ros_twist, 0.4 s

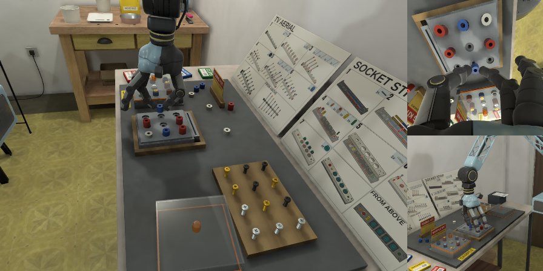R 454 415 94, -5 1 -100, -98 17 5, 14, tips 0 -19 176, 30 94 176, 0 18 178, -30 96 176. Camera 434 -233 483, 19 77 -61, 98 -18 7

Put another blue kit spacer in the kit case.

twist: {linear: {x: 0.002, y: -0.001, z: -0.011}, angular: {x: 0.00, y: 0.01, z: -0.01}}
gripper: {position: 0.001}
thumb: {thumb_x: 0.000, thumb_y: 0.000, thumb_z: 0.000}
index: {index_x: 0.000, index_y: 0.000, index_z: 0.000}
middle: {middle_x: 0.000, middle_y: 0.000, middle_z: 0.000}
ring: {ring_x: 0.000, ring_y: -0.004, ring_z: 0.003}
